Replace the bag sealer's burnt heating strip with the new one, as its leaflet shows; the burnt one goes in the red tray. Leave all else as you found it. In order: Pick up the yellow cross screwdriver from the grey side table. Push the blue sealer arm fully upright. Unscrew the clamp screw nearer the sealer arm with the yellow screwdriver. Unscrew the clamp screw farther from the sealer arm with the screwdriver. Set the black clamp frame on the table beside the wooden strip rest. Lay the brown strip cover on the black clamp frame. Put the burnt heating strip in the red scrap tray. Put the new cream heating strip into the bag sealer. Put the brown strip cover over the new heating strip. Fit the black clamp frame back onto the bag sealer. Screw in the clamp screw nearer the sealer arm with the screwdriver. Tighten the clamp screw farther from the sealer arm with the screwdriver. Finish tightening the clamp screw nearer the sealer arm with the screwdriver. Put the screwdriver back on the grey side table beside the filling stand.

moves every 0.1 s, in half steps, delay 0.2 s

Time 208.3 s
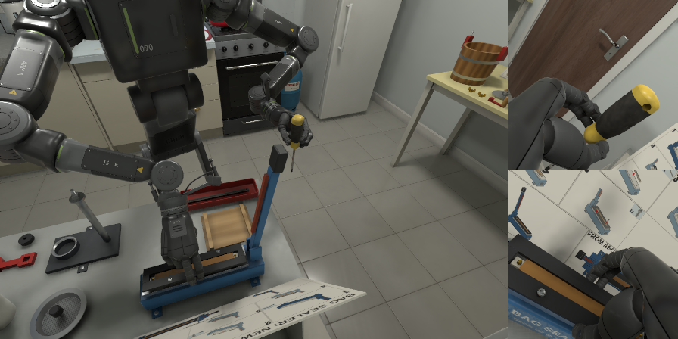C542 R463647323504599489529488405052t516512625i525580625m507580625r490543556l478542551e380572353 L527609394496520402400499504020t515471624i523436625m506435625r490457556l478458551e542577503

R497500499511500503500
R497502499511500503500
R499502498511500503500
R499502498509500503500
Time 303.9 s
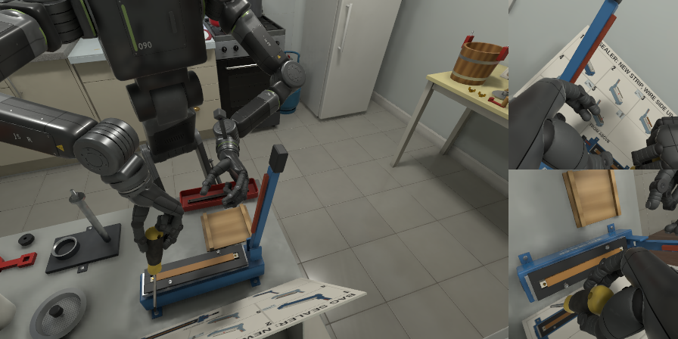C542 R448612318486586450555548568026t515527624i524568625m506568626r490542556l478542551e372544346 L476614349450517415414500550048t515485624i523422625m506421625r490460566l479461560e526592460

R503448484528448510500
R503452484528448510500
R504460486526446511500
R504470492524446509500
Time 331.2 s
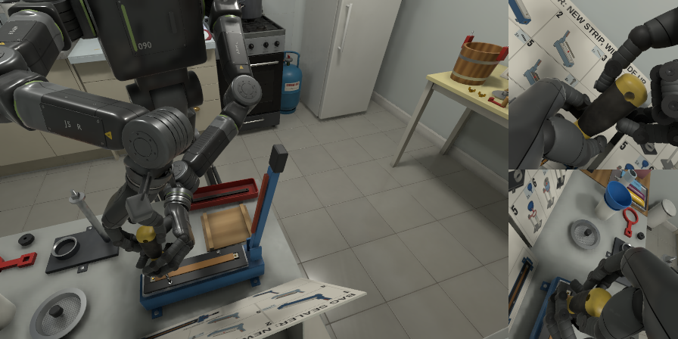C542 R450605314516599500402516487027t515526624i524567625m506568625r490543556l478542551e397545349 L447619309444517419417500556008t515464624i524441626m506442625r490460566l479461560e490590426

Rt501515496m500492497 Lr499499500
R499502504t500506499i499496499m500497499
R500506506501498502500t500499500i500501500m500501500
R500506506t500499500
R500506506500496500500t500499500i500502500m500502500
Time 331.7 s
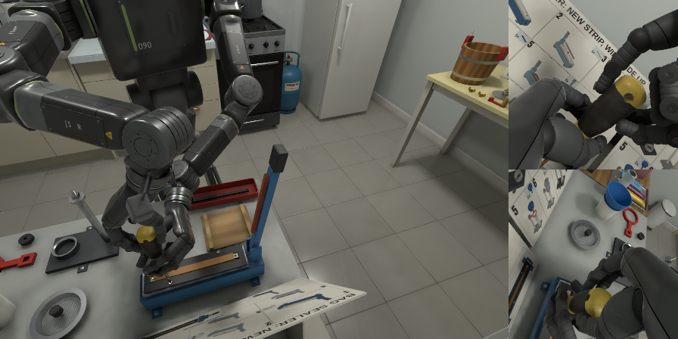C542 R450605314516599500402516487029t516524624i524568625m506569625r490543556l478542551e397545349 L447619309444517419417500556008t515464624i524441626m506442625r489459566l479461560e490590426

R501502504500496500500t500498500i500502500m500503500 Lr501500501
R501498502500494500500t500496500i500505500m500505500
R501496502500486500500t500490500i500512500m500509500r500499502l500500503
R501494502500472500500t500488500i499514500m500511500r500498506l501498505
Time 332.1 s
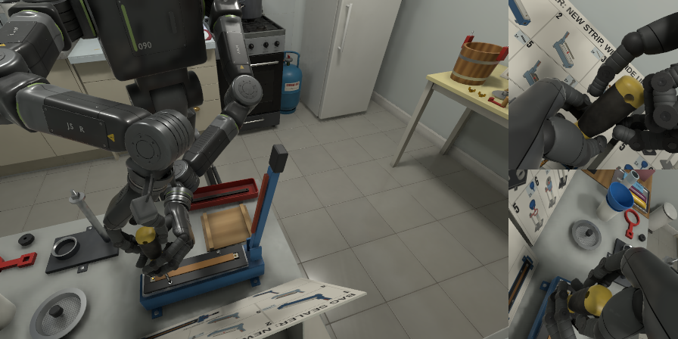C542 R450606314516599501403516483037t515521624i524572625m506573625r490543556l478542551e397546349 L447619309444517419417500556008t515464624i524441626m506442625r490459566l479461560e490590426

R501492502501440502500i499509500r500498504l500499503
R503488501501406502500r500499506l501498505
R503484501499388504500r500499505e438472488
R505478503499382504500e436466491 Le497500499
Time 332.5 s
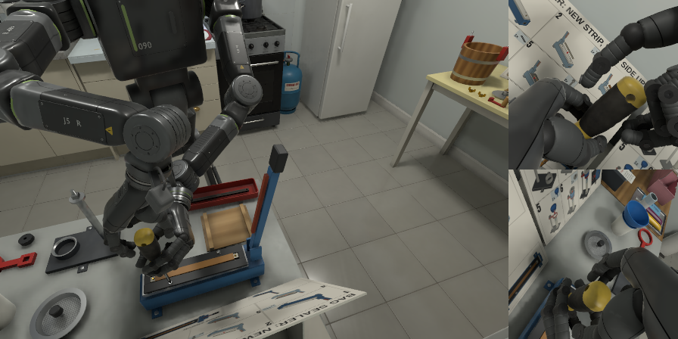C542 R450605314514599507416515448057t515511624i523583625m506583625r490541561l478540556e391544347 L447619309444517419417500556008t515464624i524441626m506442625r490459566l479461560e490590426

R506478506502380506500l500500502e433470494
R508474506502380506500r500500501l500500501e432476498
R506484506502382506500e433488500
R506484505503380503500e434492502
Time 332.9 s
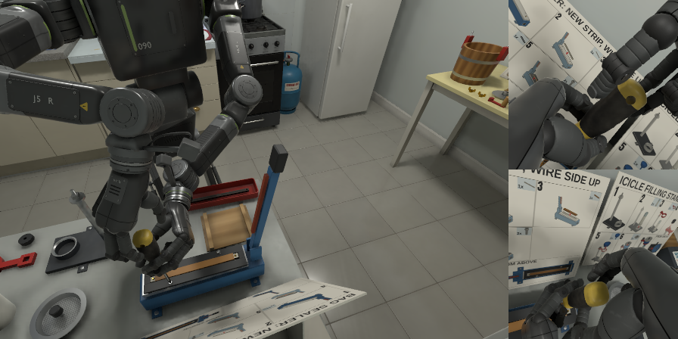C542 R451601315501599514480514403058t515510624i523583625m506583625r490540565l479539559e378538346 L447619309444517419417500556008t515464624i524441626m506442625r490459566l479461560e490590426

R504490505503382503500e442498504
R503494503503384503500e455502504
R504496505503390503500
R503498503505396503500
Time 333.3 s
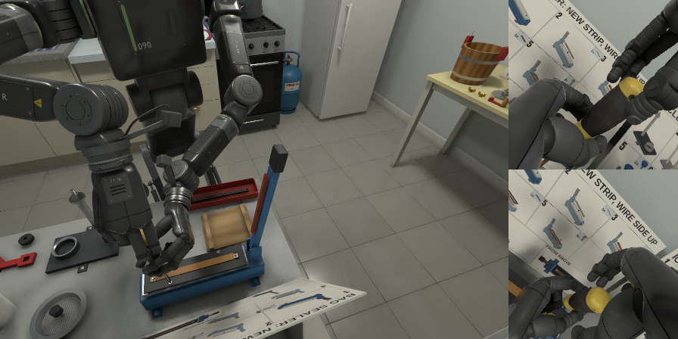C542 R451600315487599510557516419058t515510624i523583625m506583625r490540566l479539560e367537346 L447619309444517419417500556008t515464624i524441626m506442625r490459566l479461560e490590426

R503498503505400503500
R501498504503402503500
R502498506503400503500
R500498506503396503500
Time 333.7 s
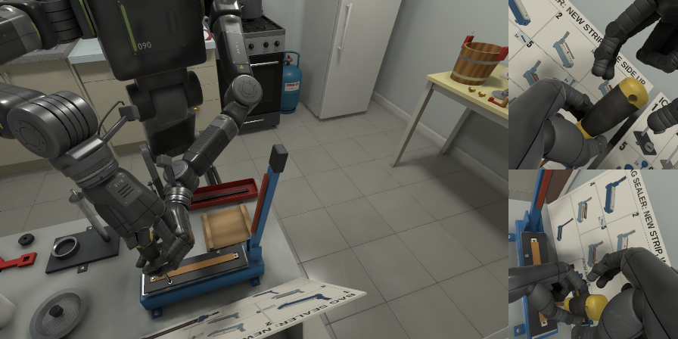C542 R451599315480598501595520476058t515510624i523583625m506583625r490540566l479539560e366540346 L447619309444517419417500556008t515464624i524441626m506442625r490459566l479461560e490590426

R500498506503392503500e555516495
R502498506503420501500
R501496504500462500500
R499496503500490500500
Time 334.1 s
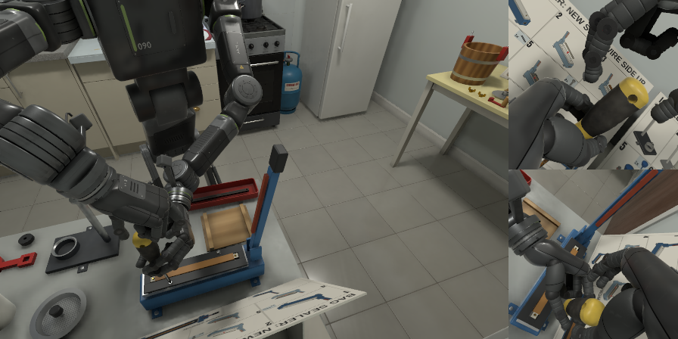C542 R451600315482598489588521542058t515510624i523583625m506583625r490540566l479539560e374543346 L447619309444517419417500556008t515464624i524441626m506442625r490459566l479461560e490590426

hold
hold
hold
hold
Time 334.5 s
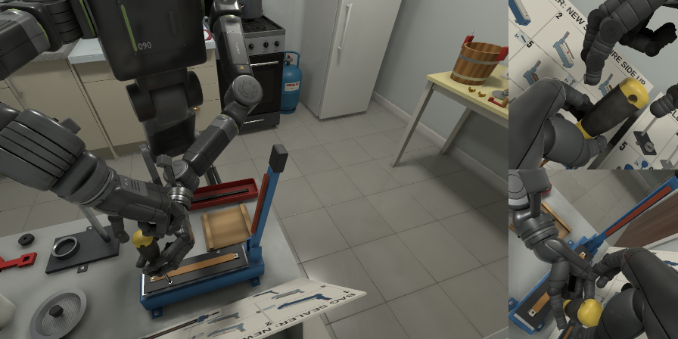C542 R451599315482598489587521544058t515510624i523583625m506583625r490540566l479539560e374543346 L447619309444517419417500556008t515464624i524441626m506442625r490459566l479461560e490590426

R493504492505498496500t500505500i500496500m500496500
R484510482512494492500t500506500i500495500m500495500
R484516484m500495500
R494516495505498496500t500504500i500495500m500495500
R501514502t500504500i500495500m500495500
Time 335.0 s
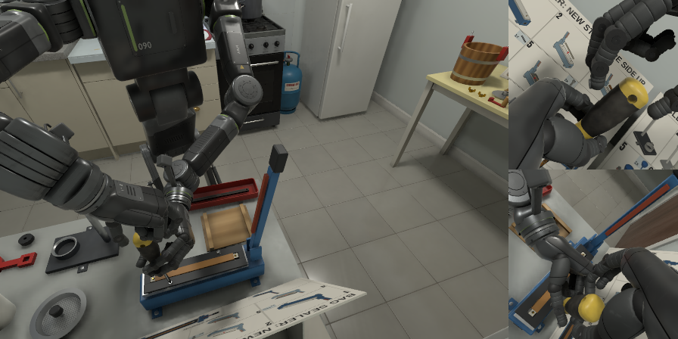C542 R449601313485599494587516547050t515514624i523580625m506579625r490540566l479539560e375546346 L447619309444517419417500556008t515464624i524441626m506442625r490459566l479461560e490590426

R501510504500502500500i500495500m500495500
R503504503t499504500i500495500m500495500
R501502504498502501500t499504500i500495500m500495500
Ri500495500m500495500
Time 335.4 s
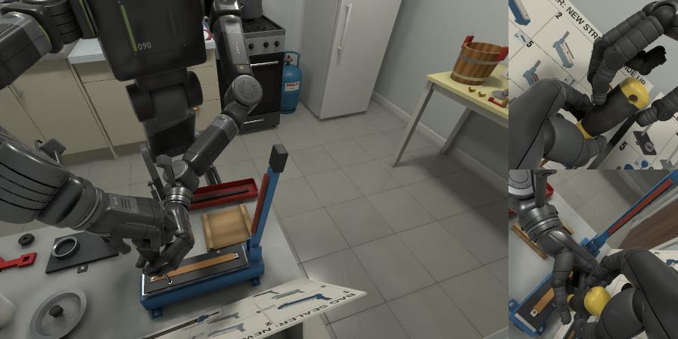C542 R449604312486599495587515547040t516518624i523574625m506573625r490540566l479539560e375547346 L447619309444517419417500556008t515464624i524441626m506442625r490459566l479461560e490590426

R499498503500504500500t500504500i500495500m500495500
Rt500504500i500495500m501500500
R501496504500508500500t500504500i500494500
R504498507497534503500t501504499i500497499m500497499e477488501
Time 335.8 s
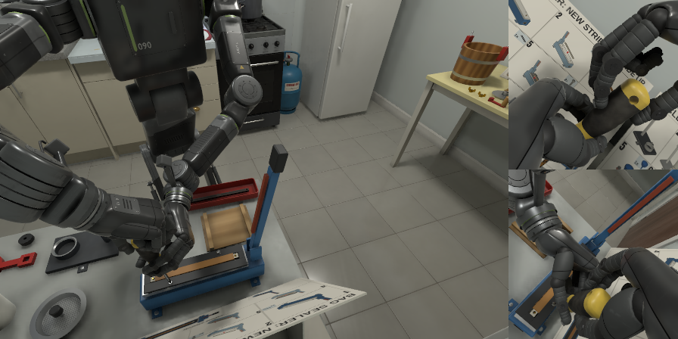C542 R449604312486599495588515545030t515523624i523568626m506568626r490540566l479539560e375547346 L447619309444517419417500556009t515465624i524441626m506442625r490459566l479461560e490590426

R505498509495566506500t502514496i499493497m499491497r500500498l500500498e460478500
R505500509493584504500t502516496i499493497r500500497l501500497
R506500511494588502500t502518496i499492498m500491498 Lt499500500
R505502509494590500500t502520495i499491498m500490497r500500497l501501497
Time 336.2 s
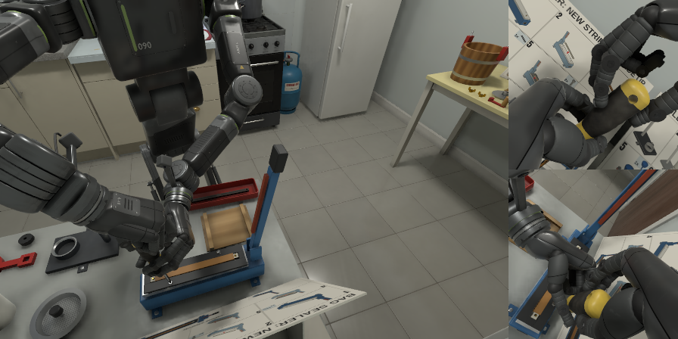C542 R450605313482598498597518517027t515524624i523566625m506567625r490540565l479539559e368544346 L447619309444517419417500556009t515465624i524441626m506442625r490459566l479461560e490590426

R504504505496590499500t503522493i499490497m500489496r500500497
R501506502497588499500t503525492i498488496m499488495l500500498
R499506503500588500500t503526491m499487495r500500497l500500498 Lt501500500
R496506501500590500500l500500498e514488498
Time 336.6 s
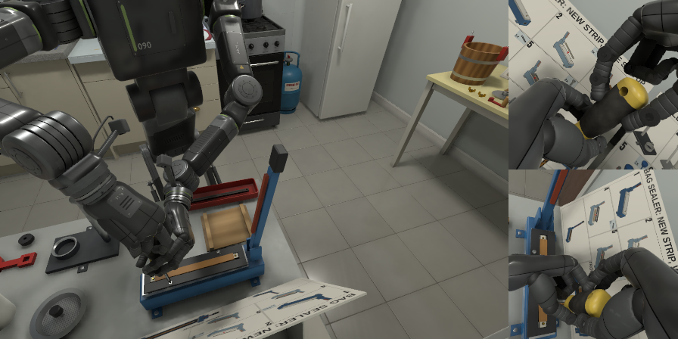C542 R450605314483598505589517458026t515525624i524565625m506567625r490540561l479540555e364541347 L447619309444517419417500556009t514465624i524441626m506442625r490459566l479461560e490590426

R497506503500590500500r500501497l500501498 Lt501499500
R497506503498590501500
R497506503498590501500
R497506505500588500500t503525492r499501499l500501499e545502496 Lr500501500
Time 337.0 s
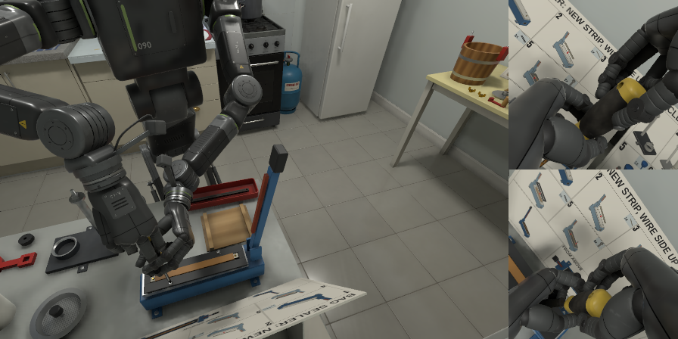C542 R450605314492599514542516411025t514526624i523565625m506567625r491541558l479541553e367539346 L447619309444517419417500556010t515466625i524441626m506442625r490459566l479461560e490590426

R497506503500590500500
R497504505500590500500
R497504505500590500500r500501499l500501499 Lt500498499
R498504507500590500500e558510503
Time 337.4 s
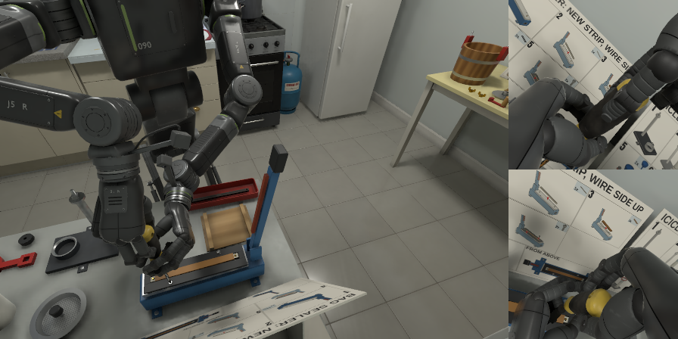C542 R450605314501599515491515402025t514526624i523565625m506567625r490542557l478541552e376539346 L447619309444517419417500556009t515465625i524441626m506442625r490460566l479461560e490590426

R498504507500590500500 Lr499500499
R498504507500588500500
R499506509500590500500 Lt500499500
R499504509500590500500e556516510
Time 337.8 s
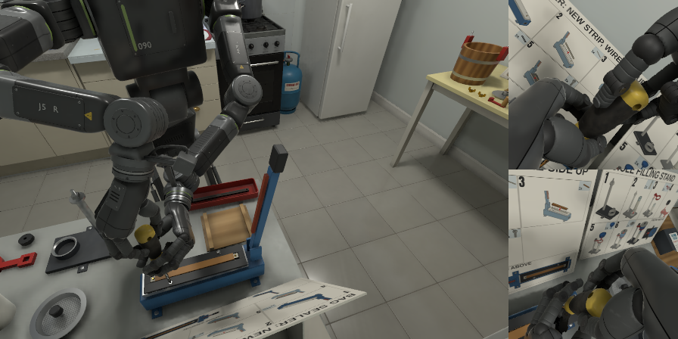C542 R450605314512599510431515429025t514526624i523565625m506567625r490542556l478542551e386542347 L447619309444517419417500556008t515465624i524441626m506442625r490460566l479461560e490590426

R501504508500584500500e552514511 Lr500499500
R501504508500556500500
R501504508503524501500 Lr500500501
hold
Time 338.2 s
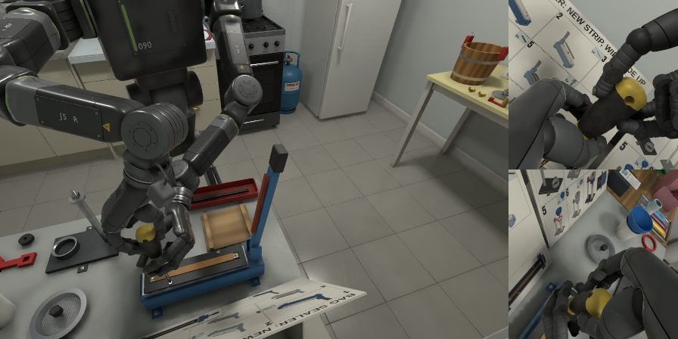C542 R450605314516599501405515472025t514526624i523565625m506567625r490542556l478542551e395544348 L447619309444517419417500556008t515465624i524441626m506442625r490460565l479461560e490590426

Lr501500501
hold
L498500501
R502506506 L498506501r500500501
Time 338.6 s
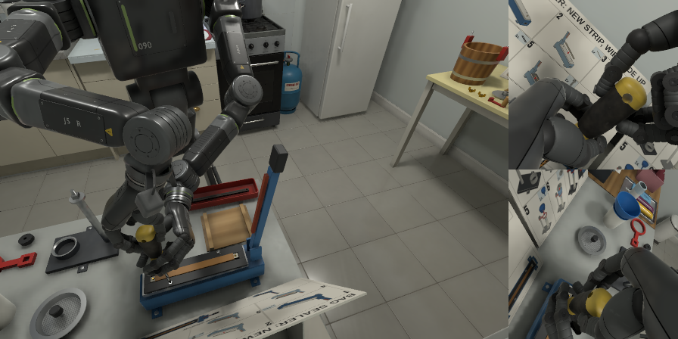C542 R450605314516599501404515476025t514526624i523565625m506567625r490542556l478542551e395544348 L447619309444517419417500556008t515465624i524441626m506442625r490460566l479461560e490590426

R502506506502504499500 L498510501
R500506506502508499500 L501510502
R500506506501512502500 Lt500501500
R502506506501518502500 L503504503
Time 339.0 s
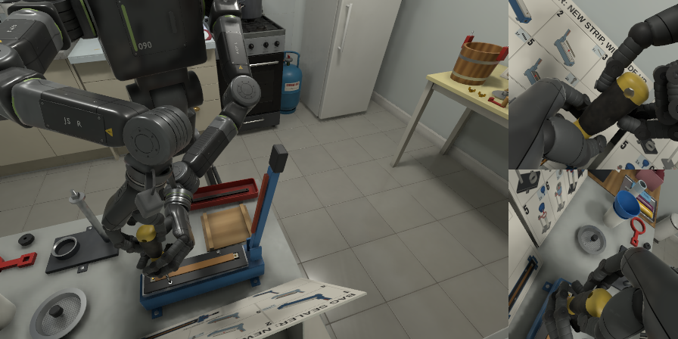C542 R450605314516599500403516480025t514526624i523565625m506567625r490542556l478542551e396544348 L447621309444517419417500556008t515464624i524441626m506442625r490460566l479461560e488590426

R502506506502524499500
R500506506502528499500
R500506506502526499500
R500506506502518499500
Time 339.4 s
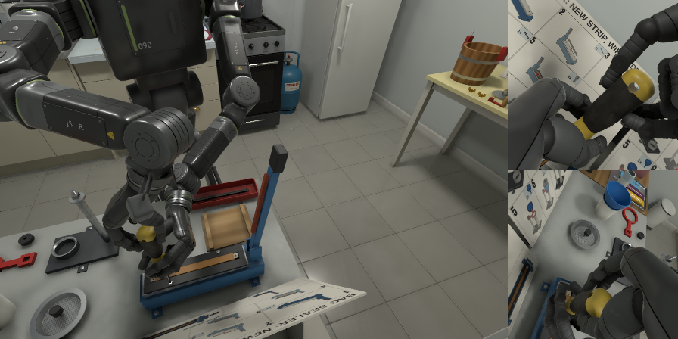C542 R450605314516599498402516493025t514526624i523565625m506567625r490542556l478542551e398545349 L447622309444517419417500556009t515465624i524441626m506442625r490460566l479461560e488591426

R500506506502510499500
hold
R502504506503502501500 L501498502
hold
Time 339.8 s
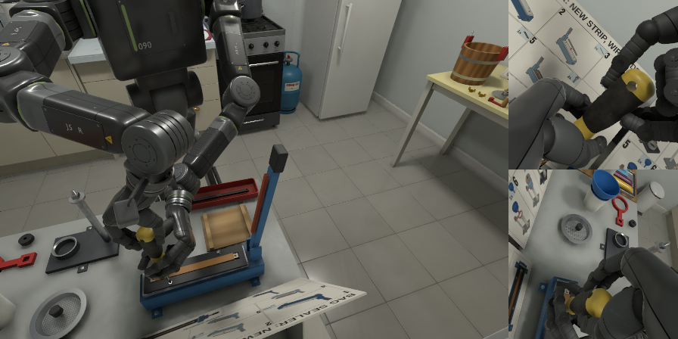C542 R450605314516599496401517502025t514526624i523565625m506567625r490542556l478542551e399546349 L447622309444517419417500556009t515465624i524441626m506442625r490460566l479461560e488591426

hold
R501498502500500500500
hold
hold
hold
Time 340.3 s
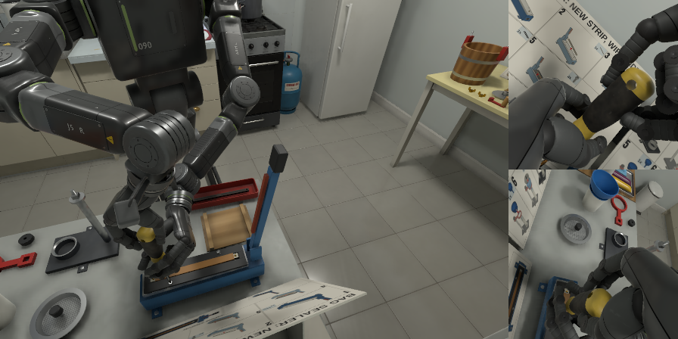C542 R450605313516599496401516502025t514526624i523565625m506567625r490542556l478542551e399546350 L447622309444517419417500556009t515465624i524441626m506442625r490460566l479461560e488591426

hold
R500502506t503517496i499492498m500491497
R500506506500498500500t501504499i500498499m500498499
Rt500499500i500501500m500501500
R499506504503498501500t500499500i500502500m500502500
R501504502503496501500t500499500i500503500m500502500
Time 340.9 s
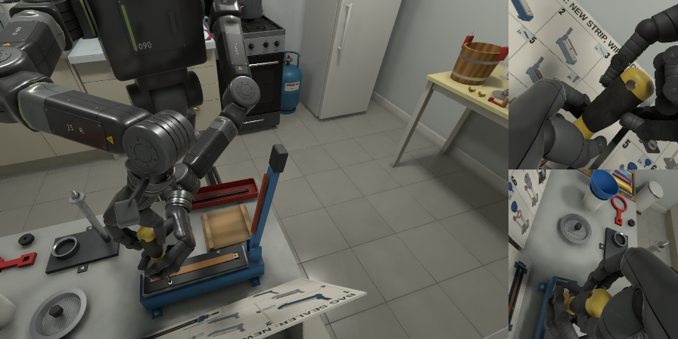C542 R450605314516599496401516501028t514524624i524566625m506567625r490542556l478542551e399546349 L447622309444517419417500556009t515465624i524441626m506442625r490460566l479461560e488591426

R501500504500492500500t500499500i500503500m500503500
R501496504498484501500t500494500i500507500m500507500r500499502l500499501
R501494504500468500500t501489500i500513500m500512500r500497503l501498504
R503490501501440502500t501489501i500513501m500512501r500499506l500499503
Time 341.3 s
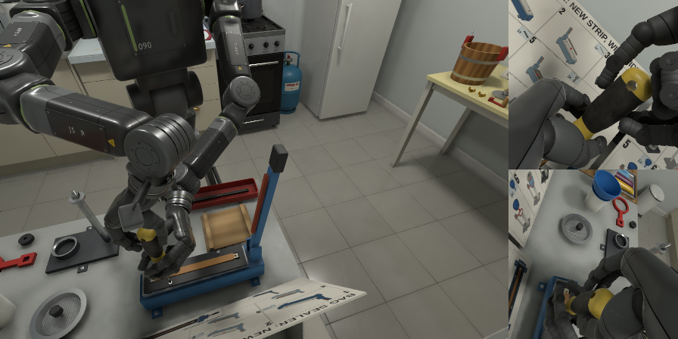C542 R450606314516599498401516498032t514522624i523569625m506570625r490542556l478542551e398546349 L447622309444517419417500556009t515465624i524441626m506442625r490460566l479461560e488591426

R503486501501416502500r500499504l501498505
R503482501501404504500r500500503l500500503e453472490
R503480503501400504500t500499500r500500502l500500503e446468490
R506476505501400504500r500500502l500500502e447470492
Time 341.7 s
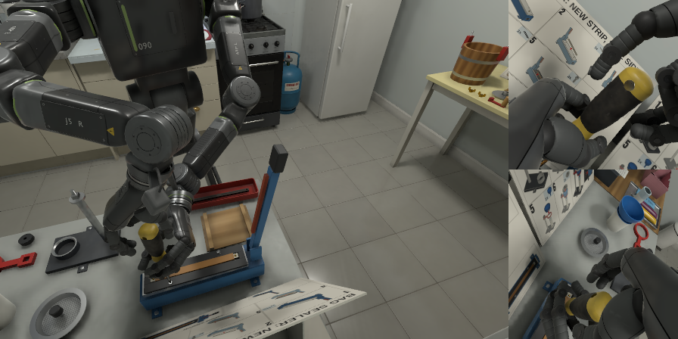C542 R450605314514599505412515455057t515511625i524582626m506583626r490540562l479540556e391543347 L447622309444517419417500556009t515465624i524441626m506442625r490460566l479461560e488591427

R506478505501400504500r500500502e444478495
R506480505501400504500r500500502e442482497
R504486505501406504500r500500502l500500501e445486498
R502492506501438504500r500500502
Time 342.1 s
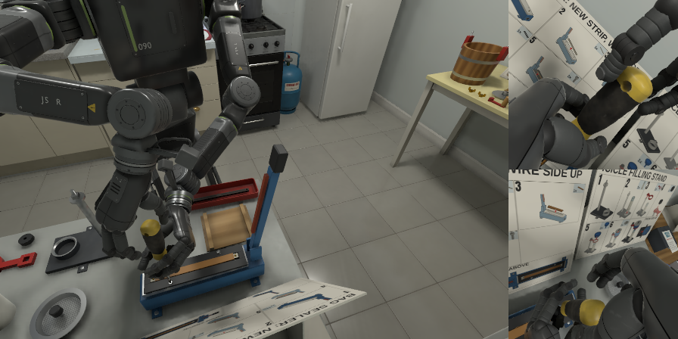C542 R451601315505599513461514409057t515510625i523583626m506583626r490540564l478540558e380538346 L447622309444517419417500556009t515465624i524441626m506442625r490460566l479461560e488591426

Rl500499501
hold
hold
Rl501500500
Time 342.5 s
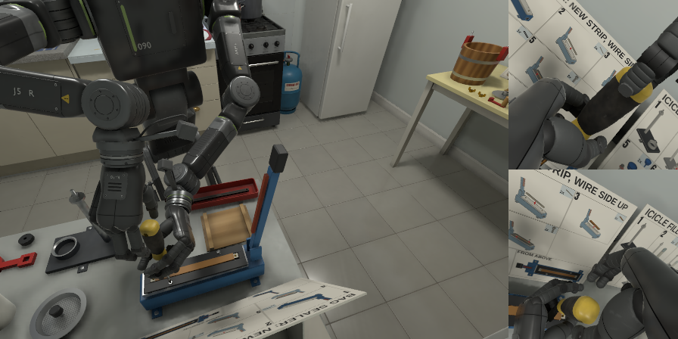C542 R451600315498599514495514401057t515510625i523583626m506583626r490540566l478539559e376537346 L447622309444517419417500556009t515465624i524441626m506442625r490460566l479461560e488591427

hold
R499498504497500499500t500503500i500498500m501497500
R500504513494496500500t500505500i500496500m501495500
R500510521490492501500i500496500m500494500
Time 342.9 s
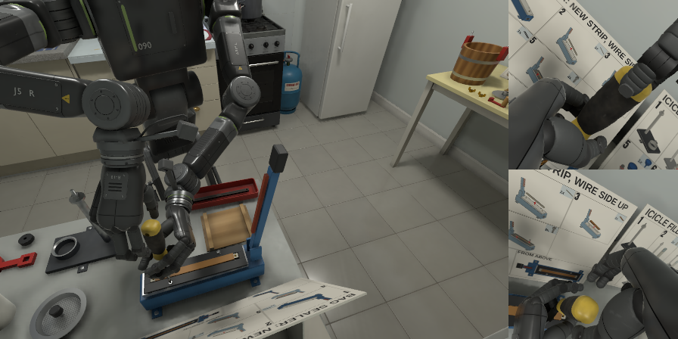C542 R451600315498599513495513401055t515512625i523582626m506582626r490540566l479539559e375537346 L447622309444517419417500556009t515465624i524441626m506442625r490460566l479461560e488591426

R502516518490494501500t500504500i500495500m500494500
R501516510t500504500i500495500m500494500
R501514504t500504500i500494500m500494500
R501510502500502500500t500504500i500494500m500494500 L501498502
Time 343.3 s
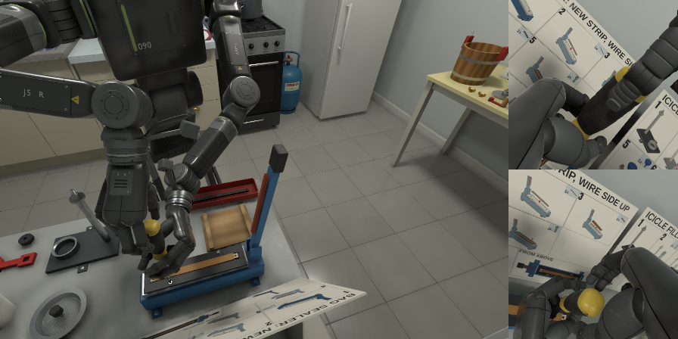C542 R451603317497600508498508400044t515516625i523577626m506575626r490540566l479539559e375538346 L447622309444517419417500556009t515465624i524441626m506442625r490460566l479461560e488591426

R501506502t500504500i500494500m500494500
R501502502500504500500t500505500i500494500m500494500
Rt500505500i500494500m500494500
R501498504t500505500i500494500m500494500
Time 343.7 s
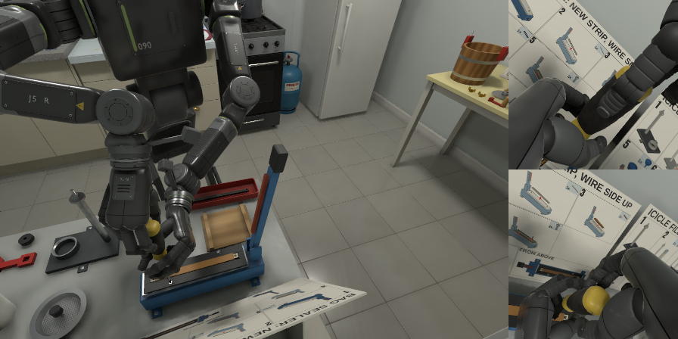C542 R451605317498600508496508400031t515522625i523568626m506567626r490540566l479539559e375539346 L447622309444517419417500556009t515465624i524441626m506442625r490460566l479461560e488591426

R501498504500502500500t500505500i500493500m500499500
R501498502502506499500t500505499i500496499m500496498
R497498490507528496500t501516495i499492497m499492496r500500498l500500498
R493498479513552494500t503527491i498488495m499487494r500500497 Lr499500500
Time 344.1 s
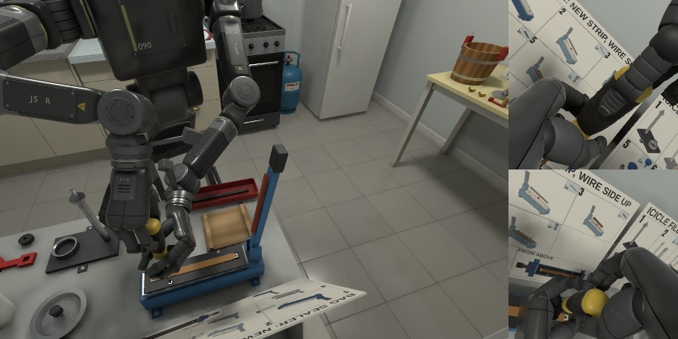C542 R451605317498600509493509401026t515524625i524565626m506564626r490540566l479539559e376539346 L447622309444517419417500556009t515465624i524441626m506442625r490460566l479461560e488591427

R495498483508568493500t504529490i498486495m499486494l501500497e536506501
R496500495503572497500t505529490r500500497e540504502
R499502504499570498500r500500497l501501498
R498504507500570500500r500500497l500500498 Lr501500500
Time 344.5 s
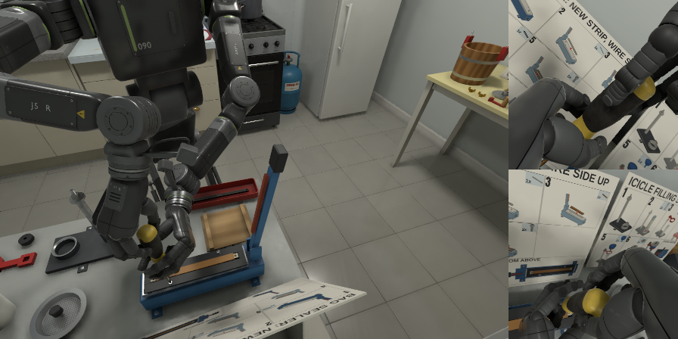C542 R450605314508599512450515415023t514526624i524564625m506564625r490540562l479539556e382541346 L447622309444517419417500556009t515465624i524441626m506442625r490460566l479461560e488591426

R499506504499570498500r500500497l500500498
R499506503499570498500
R499506504499570498500r500501497l500501498e542512508
R500506506500566500500
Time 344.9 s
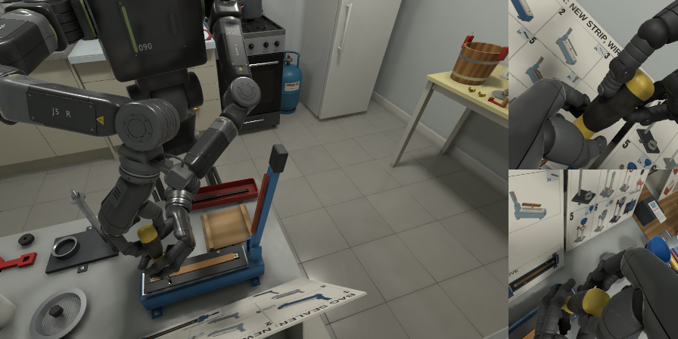C542 R450605314514599506416515447023t513526624i524564625m506564625r490540559l479540554e389544347 L447622309444517419417500556009t515465624i524441626m506442625r490460566l479461560e488591426

R500506506500544500500
Rt507528490r499501498l500501498
R499506503500504500500
hold
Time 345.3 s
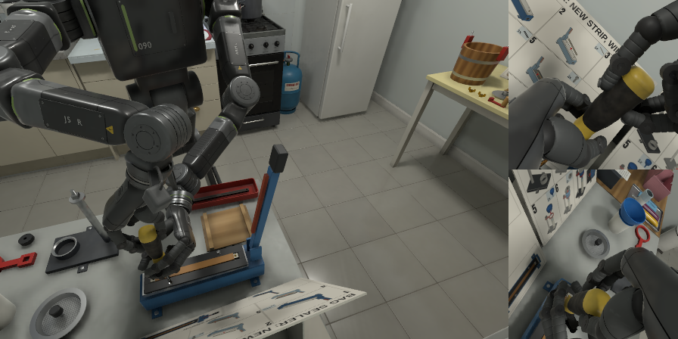C542 R450605314515599502406515470023t513526624i524564625m506564625r490541557l479541552e395545348 L447622309444517419417500556009t515465624i524441626m506442625r491460566l479461560e488591426

Rt508529490i497486495r500502499
R501504502 Lt500506500i500494499m500494500
R501502502 Lt500510500i500490499m500490500
R501498502 L502496506
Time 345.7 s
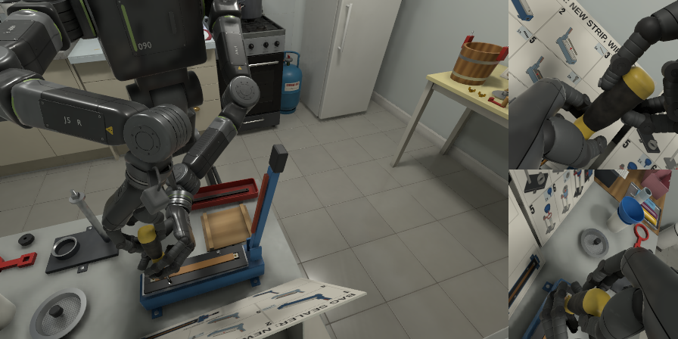C542 R450605314515599502406515470023t513526624i523564625m506564625r490543556l478541551e395545348 L447622309444517419417500556011t515466624i524441626m506440625r491460566l479461560e488591426

R501492502 L504492507
R499490503502500499500 L508490512501500497500
R498488501 L511484515
R498488501501500497500 L513482521501500497500
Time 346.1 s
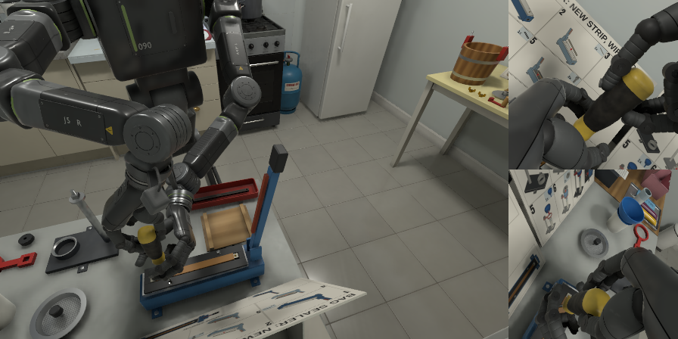C542 R450605314515599503406515470023t513526624i523564625m506564625r490543556l478541551e395544348 L448621310445518419417500556028t515475624i524432625m506432625r491460566l479461560e490591427

R498486501501500497500 L515480520502500499500
R498488501501500497500 L512482519504500499500
R498488501t508528490m500485494 L509484516
L506490513
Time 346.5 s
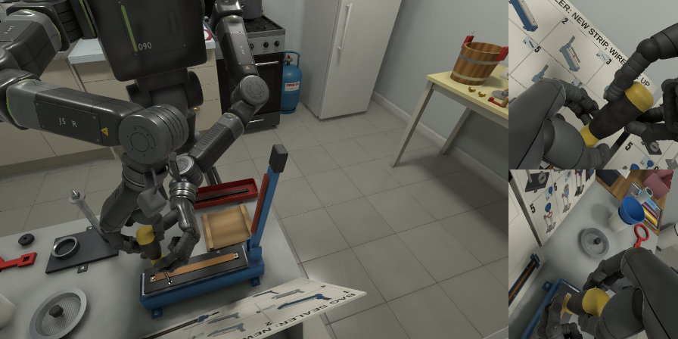C542 R450605313516599505406517470023t514526624i523564625m506564625r490543556l478541551e394544348 L450618313445520419417500556029t515475624i524432625m506432625r491460566l479461560e496591429

hold
hold
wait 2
L499496504
hold
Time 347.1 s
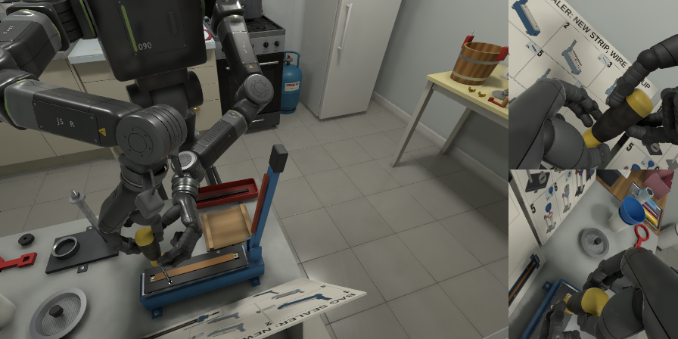C542 R449605313516599505406517470023t515526624i523564625m507564626r490543556l478541551e394544348 L451617314445521419417500556029t515475624i524432625m506432625r491460566l479461560e498591430

L499494504
L499496504
L499496504
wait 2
L499496504499500498500t500495500i500503500m500504500
hold
Li500501500m500504500
Lt500498500m500501500
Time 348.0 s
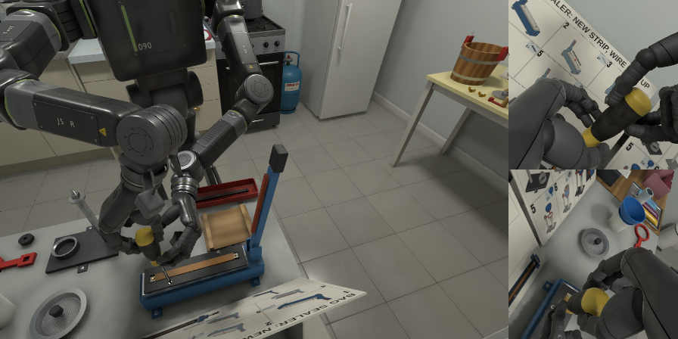C542 R449604313516599505406517470023t515526624i523565625m507564626r490543556l478541551e394544348 L451617314445521419417500556025t515472624i524432625m506434625r491460566l479461560e498591430

Rt508528490 Lt501492498i499504499m500504498r500500498l500500499
Lt501486496i499507498m500507497r500500497l501500497
Lt502484495i499508498m499508497
L501496504i499509498m499509497r500500497l501499497
Lr499500497l500500498
Ll500500498
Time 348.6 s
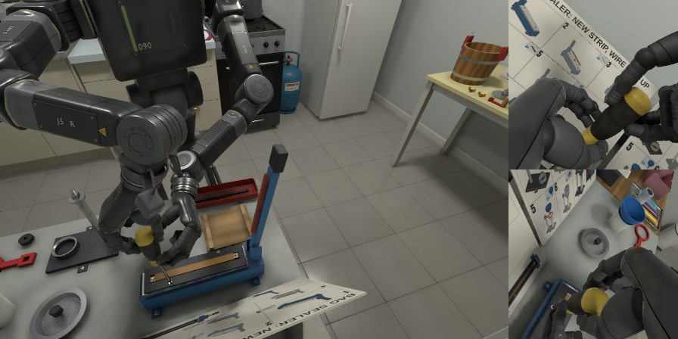C542 R449604313516599505406517470023t515526624i523565625m507564626r490543556l478541551e394544348 L451617314445521419417500556022t515470624i524433625m506434625r491460563l479461557e498591430

Lr500500497l500500498
hold
Lr500499497l500499498
R501490504502498499500t504515496i499492498m499492497
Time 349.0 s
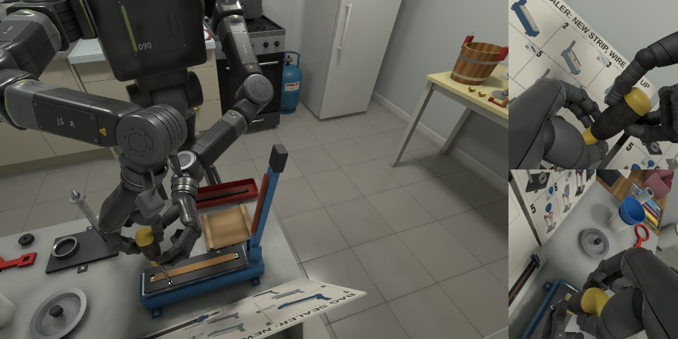C542 R449604313516599505406517470023t515526624i523564625m507564626r490543556l478541551e394544348 L451617314445521419417501556022t515470624i524433625m506435625r490460559l479460554e498591430

R501496504502492499500t500501500i500499500m500499500
R499498504499492498500t500499500i500501500m500501500 Lm500508497r500499498l500499498
R499498503t500499500i500501500m500502500
R499498503500498500500t500499500i500502500m500502500
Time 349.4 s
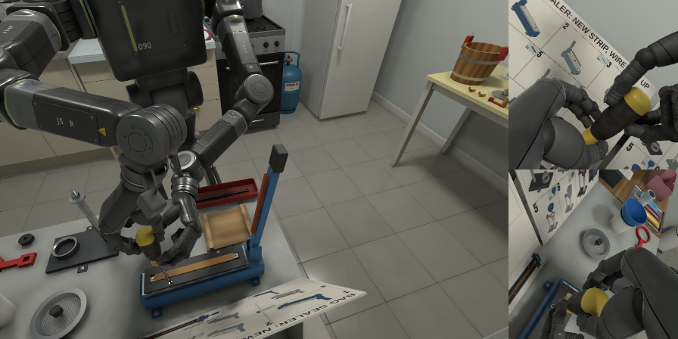C542 R450604313516599506407517466026t515524625i524566626m507565626r490543556l478541551e393544348 L451617314445521419417501556022t515471624i524433625m506435625r490459557l478459552e498591430

Rt501498500i500503500m500503500 Lr499498499
R501496504t501493499i500508499m500509499r500499504l500500502
R502490506t500489499i500513499m500513499l500499503
R501482504500474500500t500492500r500498507l501498506 L501494504
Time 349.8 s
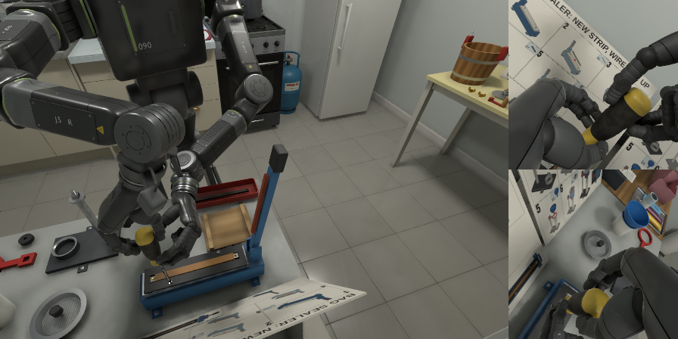C542 R449604313516598506408517465033t516521624i524570626m507569626r490543556l478541551e393544348 L451617314445521419417501556022t515471624i524434625m506435625r490457556l478459551e498591430

R503474503500428500500i500506500m499506500 L501488504
R503470501500392500500r500500503l500500503e438468490 L501482502
R501466504500378500500r500500502l500500502e426466492 L499472503
R511470509500376500500r500500502l500500502e429472495 L509476510500498500500
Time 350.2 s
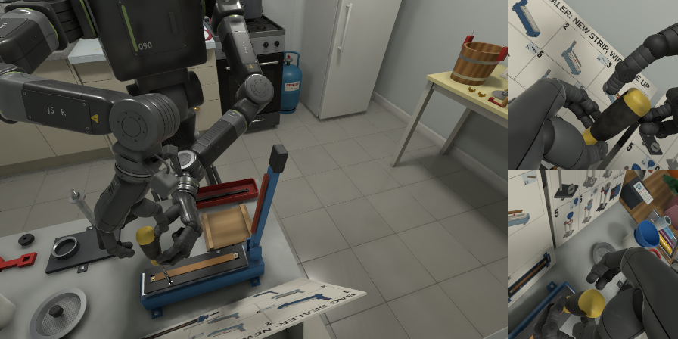C542 R450600313513598512430517431052t515513624i524580625m506580625r490541563l479539557e386541346 L451616314445521419417500556022t515471624i524434625m506435625r490457556l478458551e498590430

R529478520500376500500e445486498 L526482521500492500500
R546490534500374500500r500500502e462496499 L542492535498486501500
R559494542500374500500l500500501e477502501 L552496544498482501500
R563498547500376500500e492508501 L557498547498480501500
